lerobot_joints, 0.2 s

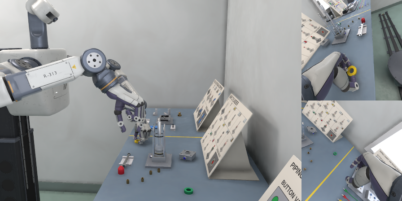R joints 55 81 -41 117 77 -71 25, 499 -370 272, 0 0 -100, 99 17 0, 18, tips 16 24 124, 16 70 126, 6 44 74, -10 40 66, -22 40 59. L joints 78 64 -115 104 113 -28 -39, 433 223 0, -18 -10 -98, -50 86 0, 20, tips 17 -21 106, 17 -69 107, 6 -44 74, -10 -40 66, -22 -39 59. Torso joints 710. Base. Camera 629 -1146 517, -9 98 -20, 100 9 -1
{"right_j1.pos": 54.9, "right_j2.pos": 81.4, "right_j3.pos": -41.3, "right_j4.pos": 117.4, "right_j5.pos": 76.8, "right_j6.pos": -70.7, "right_j7.pos": 24.9, "right_grip.pos": 18, "right_thumb_x.pos": 15.5, "right_thumb_y.pos": 24.0, "right_thumb_z.pos": 124.4, "right_index_x.pos": 15.5, "right_index_y.pos": 69.9, "right_index_z.pos": 125.9, "right_middle_x.pos": 6.5, "right_middle_y.pos": 43.5, "right_middle_z.pos": 73.8, "right_ring_x.pos": -9.7, "right_ring_y.pos": 40.1, "right_ring_z.pos": 66.1, "right_little_x.pos": -21.8, "right_little_y.pos": 39.6, "right_little_z.pos": 59.4, "left_j1.pos": 78.0, "left_j2.pos": 63.5, "left_j3.pos": -115.1, "left_j4.pos": 104.4, "left_j5.pos": 112.7, "left_j6.pos": -27.8, "left_j7.pos": -39.0, "left_grip.pos": 21, "left_thumb_x.pos": 16.9, "left_thumb_y.pos": -21.3, "left_thumb_z.pos": 106.0, "left_index_x.pos": 17.1, "left_index_y.pos": -68.6, "left_index_z.pos": 107.3, "left_middle_x.pos": 6.4, "left_middle_y.pos": -43.6, "left_middle_z.pos": 73.9, "left_ring_x.pos": -9.6, "left_ring_y.pos": -40.2, "left_ring_z.pos": 65.8, "left_little_x.pos": -21.6, "left_little_y.pos": -39.3, "left_little_z.pos": 59.2, "t1.pos": 709.8, "forward.pos": 0.0, "left.pos": 0.0, "turn_left.pos": 0.0}

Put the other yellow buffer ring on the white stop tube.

{"right_j1.pos": 54.9, "right_j2.pos": 81.4, "right_j3.pos": -41.3, "right_j4.pos": 117.4, "right_j5.pos": 76.8, "right_j6.pos": -70.7, "right_j7.pos": 24.9, "right_grip.pos": 19, "right_thumb_x.pos": 15.5, "right_thumb_y.pos": 23.7, "right_thumb_z.pos": 124.5, "right_index_x.pos": 15.6, "right_index_y.pos": 70.4, "right_index_z.pos": 125.8, "right_middle_x.pos": 6.4, "right_middle_y.pos": 43.7, "right_middle_z.pos": 73.3, "right_ring_x.pos": -9.7, "right_ring_y.pos": 40.0, "right_ring_z.pos": 65.7, "right_little_x.pos": -21.7, "right_little_y.pos": 39.6, "right_little_z.pos": 59.5, "left_j1.pos": 79.5, "left_j2.pos": 64.4, "left_j3.pos": -114.9, "left_j4.pos": 105.8, "left_j5.pos": 111.9, "left_j6.pos": -29.0, "left_j7.pos": -37.4, "left_grip.pos": 14, "left_thumb_x.pos": 16.4, "left_thumb_y.pos": -24.5, "left_thumb_z.pos": 105.4, "left_index_x.pos": 18.0, "left_index_y.pos": -63.9, "left_index_z.pos": 106.5, "left_middle_x.pos": 6.3, "left_middle_y.pos": -43.5, "left_middle_z.pos": 71.5, "left_ring_x.pos": -9.6, "left_ring_y.pos": -40.2, "left_ring_z.pos": 63.5, "left_little_x.pos": -20.5, "left_little_y.pos": -39.2, "left_little_z.pos": 56.8, "t1.pos": 709.8, "forward.pos": 0.0, "left.pos": 0.1, "turn_left.pos": 0.0}
